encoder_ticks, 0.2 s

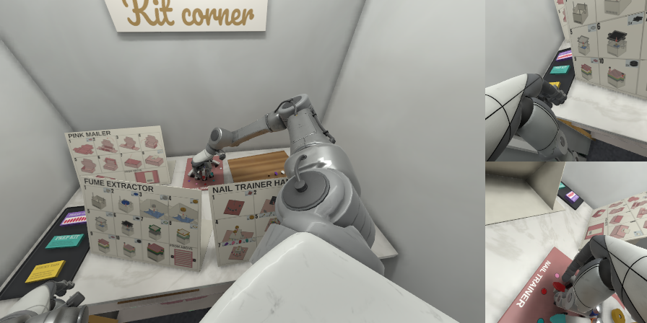R joints 53 78 -86 82 -42 30 112, 609 -401 64, 0 0 -100, 66 75 0, 9, tips 16 32 134, 17 69 135, 7 46 74, -11 43 68. L joints 13 9 -33 138 -9 -114 34, 469 134 133, 0 0 -100, -100 0 0, 104, tips 9 10 133, 25 -112 135, 6 -113 135, -11 -113 131. Torso joints 793. Base. Head -53 41. Camera 106 -70 660, 45 -60 -66, -80 -61 0
2656,2934,1071,2979,1569,2384,3318,9,16,32,134,17,69,135,7,46,74,-11,43,68,2197,2150,1667,3622,1948,751,2433,104,9,10,133,25,-112,135,6,-113,135,-11,-113,131,793,0,0,2048,1449,2518

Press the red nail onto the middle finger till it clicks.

2665,2938,1070,2978,1568,2393,3323,4,16,35,134,17,67,135,6,47,80,-11,43,70,2197,2150,1667,3622,1948,751,2433,104,9,10,133,25,-112,135,6,-113,135,-11,-113,131,793,0,0,2048,1450,2518
